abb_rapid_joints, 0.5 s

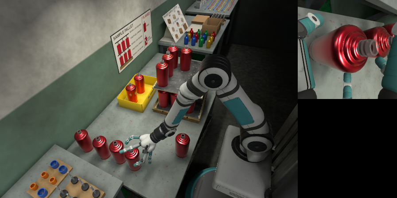R joints -9 30 131 137 37 -74, 588 186 136, 61 51 -61, 64 -77 0, 119, tips 0 -71 147, 112 -36 130, 40 54 147, -38 53 147, -111 -36 131. Torso joints 590. Base. Camera 209 583 1040, 38 -62 -69, -89 -46 -8
MoveAbsJ [-8.8,30.4,130.9,137.4,37.2,-74.1], vmax, fine, tool0;
g_MoveTo 119.2;
Set_thumb [0.0,-70.6,147.1];
Set_index [111.8,-36.2,130.2];
Set_middle [39.5,54.1,147.1];
Set_ring [-38.2,52.7,146.6];
Set_little [-111.3,-36.0,130.7];
Set_torso [590.2];
Set_base [0.0,0.0,0.0];

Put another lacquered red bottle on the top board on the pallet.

MoveAbsJ [-8.9,33.5,130.1,139.5,38.9,-76.6], vmax, fine, tool0;
g_MoveTo 83.4;
Set_thumb [0.0,-55.7,147.1];
Set_index [113.3,-36.7,128.7];
Set_middle [27.2,37.8,147.1];
Set_ring [-25.2,34.5,146.7];
Set_little [-113.2,-36.6,128.7];
Set_base [-0.2,-0.2,0.0];
